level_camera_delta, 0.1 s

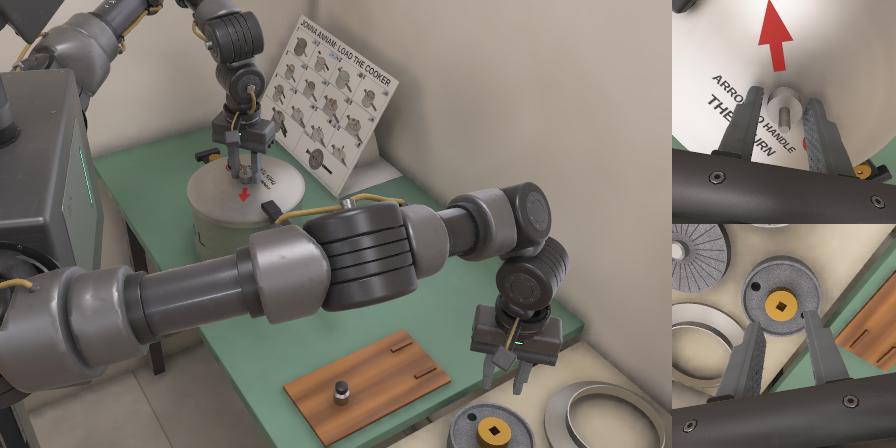R 262 791 650, 0 100 0, -98 0 22, 32. L -150 805 1165, 0 100 1, -94 0 34, 33. Base. Camera 988, 2 62 78, 100 -3 0

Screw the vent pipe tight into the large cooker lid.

R500500500 L500500500500483500500
